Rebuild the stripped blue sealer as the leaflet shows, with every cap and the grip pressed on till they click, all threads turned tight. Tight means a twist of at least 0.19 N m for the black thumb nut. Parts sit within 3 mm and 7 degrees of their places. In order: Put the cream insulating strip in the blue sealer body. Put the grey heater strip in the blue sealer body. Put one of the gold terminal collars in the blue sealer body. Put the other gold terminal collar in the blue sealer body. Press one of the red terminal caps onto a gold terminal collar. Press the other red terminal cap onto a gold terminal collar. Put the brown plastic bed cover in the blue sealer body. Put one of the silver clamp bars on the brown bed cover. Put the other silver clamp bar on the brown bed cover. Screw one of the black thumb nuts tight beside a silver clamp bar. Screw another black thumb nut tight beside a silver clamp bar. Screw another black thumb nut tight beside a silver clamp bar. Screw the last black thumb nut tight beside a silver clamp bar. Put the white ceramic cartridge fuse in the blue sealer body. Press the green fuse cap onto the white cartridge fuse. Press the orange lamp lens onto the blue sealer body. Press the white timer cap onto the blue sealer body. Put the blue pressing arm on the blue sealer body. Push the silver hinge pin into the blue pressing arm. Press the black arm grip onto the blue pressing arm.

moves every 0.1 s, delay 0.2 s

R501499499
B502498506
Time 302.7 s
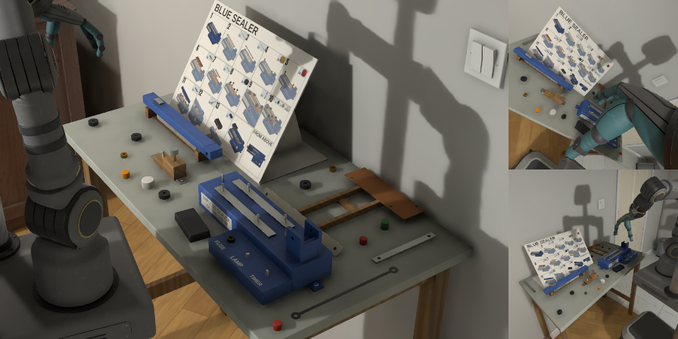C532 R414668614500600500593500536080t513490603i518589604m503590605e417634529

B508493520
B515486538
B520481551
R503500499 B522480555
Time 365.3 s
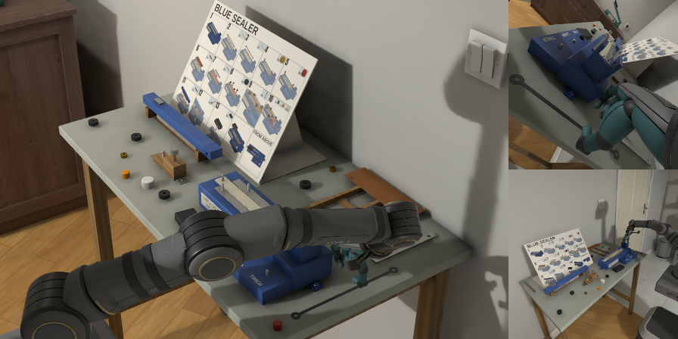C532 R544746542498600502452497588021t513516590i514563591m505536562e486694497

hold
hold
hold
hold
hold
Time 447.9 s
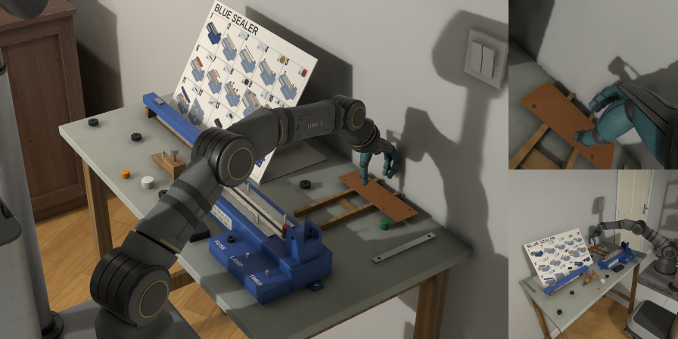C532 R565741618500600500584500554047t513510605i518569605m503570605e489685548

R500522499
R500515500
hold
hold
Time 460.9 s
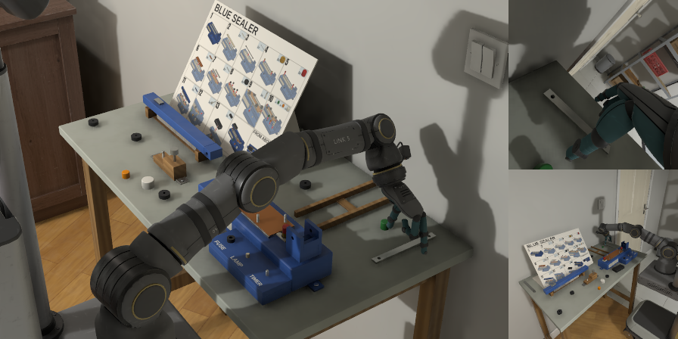C532 R576747574500600500554500416060t512490603i513589604m505537563e499696545

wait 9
R500500499t500503501i499496501
R500501499t501510500i500490498
R500502499t500514495i500484490
Rt500515488i500486486
R500502499t500511488i500490490
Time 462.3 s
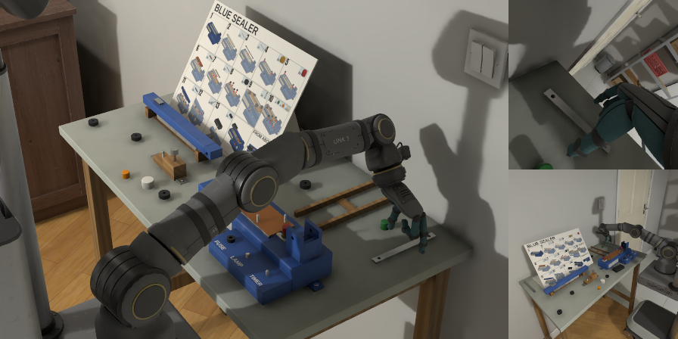C532 R576748574500600500555500416045t513499603i513577602m505537563e499696545

Rt501511492i501490496
R501502499t501511496i501490499
Ri501495499
R501502500i501495500
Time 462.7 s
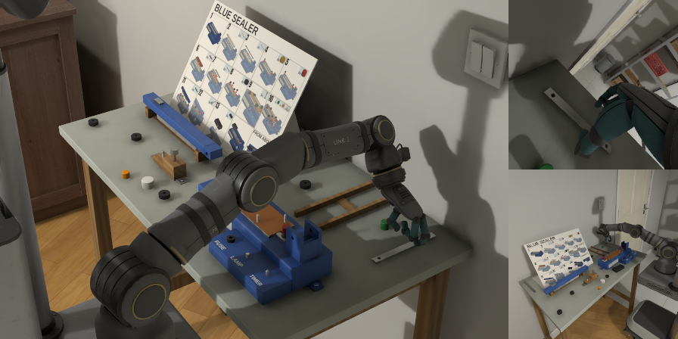C532 R576748574500600500555500416026t513512592i513564592m505537563e498696545

R500502500
R500502500i500497500
R500502499
R500502499t501502500
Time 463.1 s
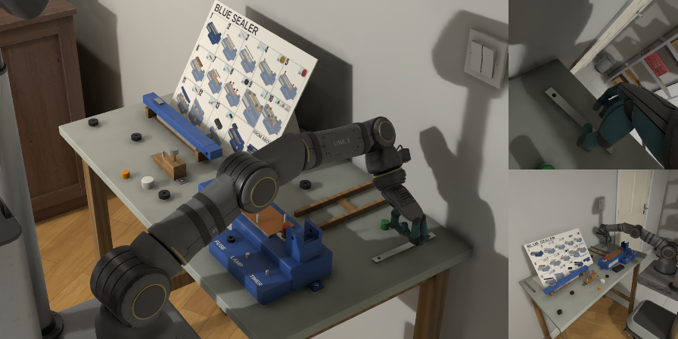C532 R576749574500600500555500416016t513519590i514558592m505537563e499696545

R500502499t501500500i500498499
R500502499t501503499i501495498m500500498
R500502499t500501500i500499500m500499500
R500502499t500505499i500496499m500500499
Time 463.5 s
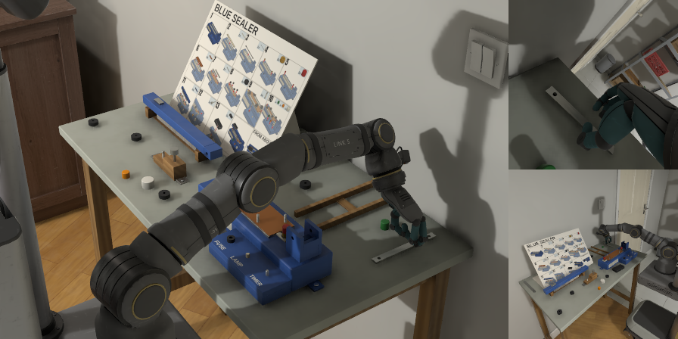C532 R576750574500600500555500416014t514520590i514557591m505537562e499696545

Rt500500501i500503501m500500501
R500502500
hold
R501502500
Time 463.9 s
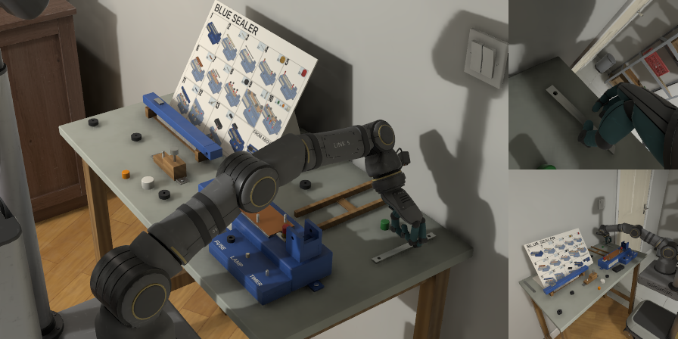C532 R576751574500600500555500416011t514522590i515555591m505537562e499696545

R501502499
R500504499
R500506499
R500510499
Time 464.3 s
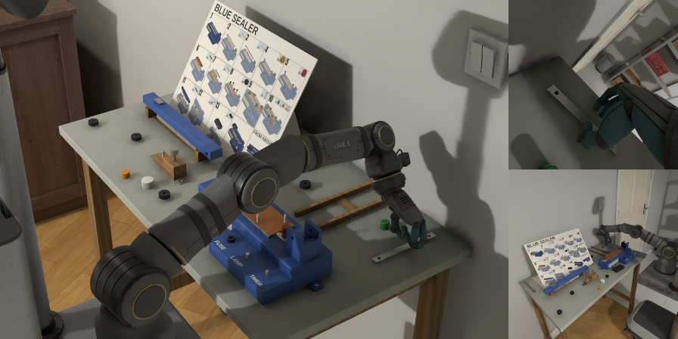C532 R576752574500600500555500416013t514521591i515557591m505537562e499697545

R500513499
R500511499
hold
hold
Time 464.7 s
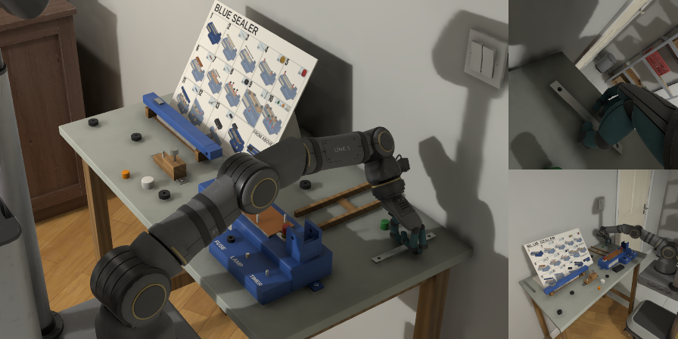C532 R576755574500600500555500416013t514521591i515558591m505537562e499697545

Ri499500501
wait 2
Rt500505500i500496501
hold
Ri500495500
Rt500498500i501495500
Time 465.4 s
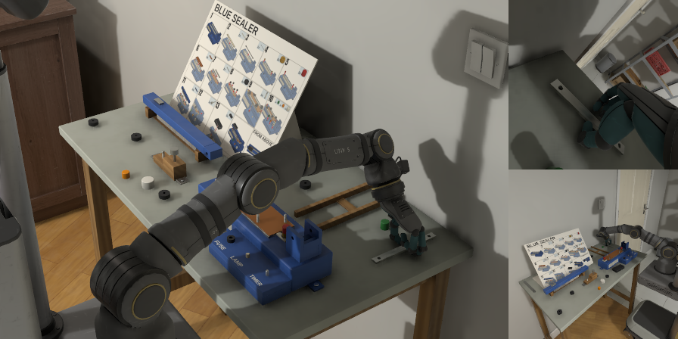C532 R576756574500600500555500416012t514522591i514557591m505537562e499697546

Ri501495500
Ri500496501
Ri500496501
Ri500496500
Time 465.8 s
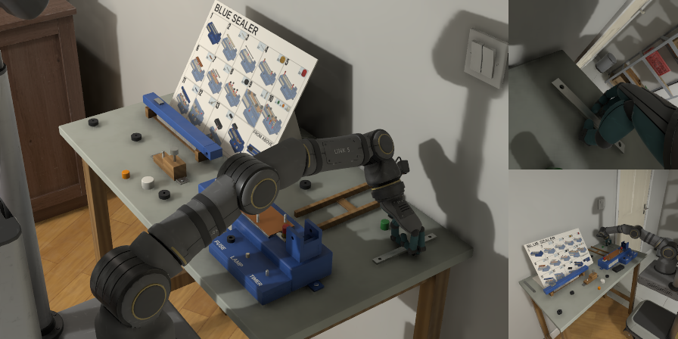C532 R576756574500600500555500416007t514524590i515551591m505537562e499697546

Ri500495500
Rt500501500i500499500
Rt501508497i501495497m500500499
Rt501515494i502490493m500500497
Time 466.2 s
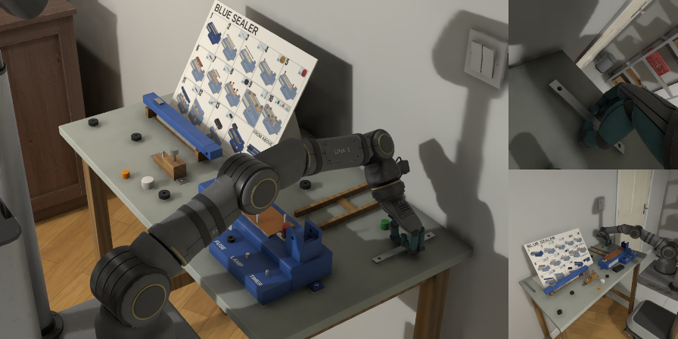C532 R576756574500600500554500416006t514522590i516546591m505537562e499697545

Rt502518491i503485489
Rm500500497
Rt502518490i503483488m500500497
hold
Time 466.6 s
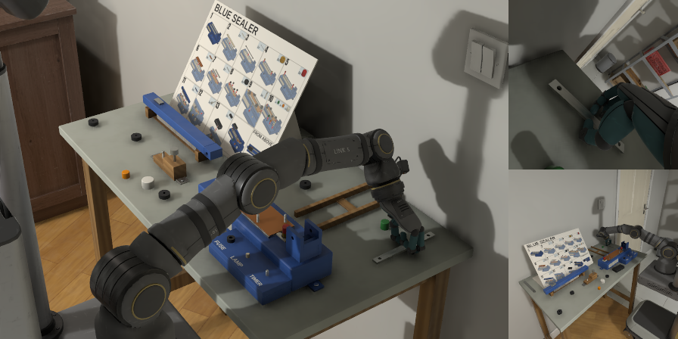C532 R576756574500600500555500416004t515525591i516547591m505537559e499697546

Ri503482488m500500497
hold
hold
R500493500500498500500m500500498
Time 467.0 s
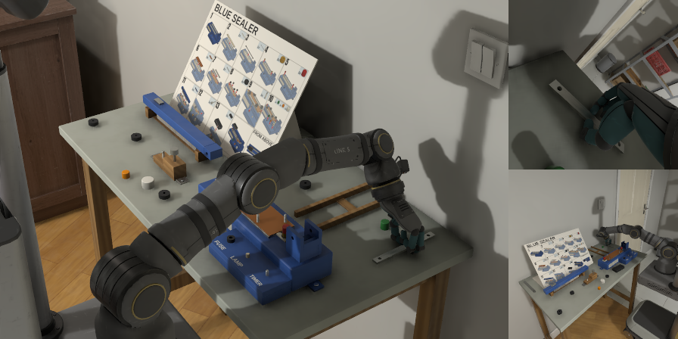C532 R576756574500600500555500416004t514525591i516547592m505537556e499697546

R500483500500496500500
R499471500500490500500
R498464501500484500500m500501498
R495463502500479500500
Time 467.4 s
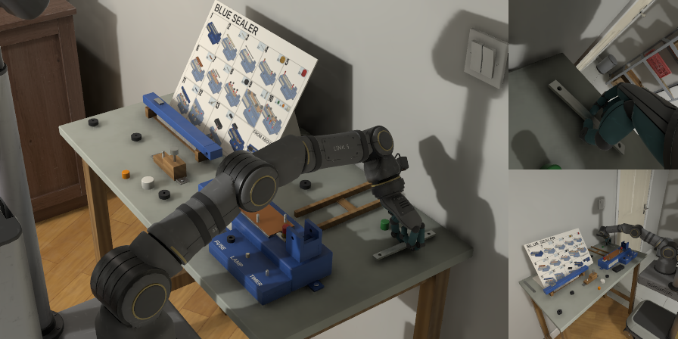C532 R576753574500600500557500418004t515525591i516547592m505537554e498696545

R493464503500477500500
R490466504500477500500
R488468505500477500500
R485471507500476500500
